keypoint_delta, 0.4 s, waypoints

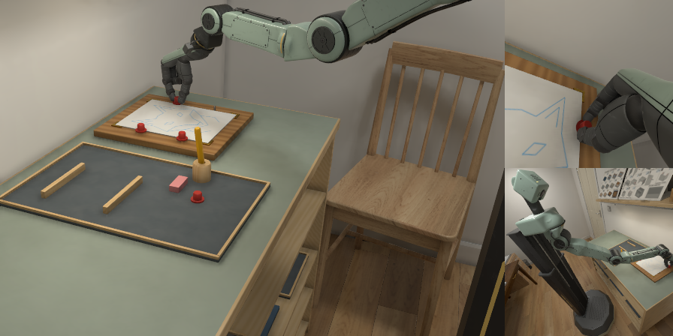R -172 572 1521, 0 100 0, -78 0 62, 2, tips 20 42 149, 21 73 151, 8 53 78, -13 50 70. Camera 616, 3 46 89, 100 -6 0

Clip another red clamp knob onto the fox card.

R501490497505500499497500504t500499500i499501500m500500499r500500500
